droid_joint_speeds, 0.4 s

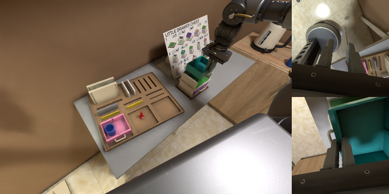R joints 120 65 -131 90 -76 12 9, 470 -565 180, 1 0 -100, 98 21 1, 7. L joints 151 52 -134 125 -77 32 -147, 400 385 348, 0 0 -100, 87 -50 0, 26. Torso joints 823. Base. Camera 118 -32 641, 55 -26 -79, -42 -91 0

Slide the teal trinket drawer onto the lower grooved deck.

[-0.01, 0.09, 0.02, 0.17, 0.02, -0.09, 0.10, 1.00, -0.01, 0.00, 0.00, -0.01, 0.00, 0.00, -0.01, 0.77, 0.000, 0.000, 0.000, 0.000]
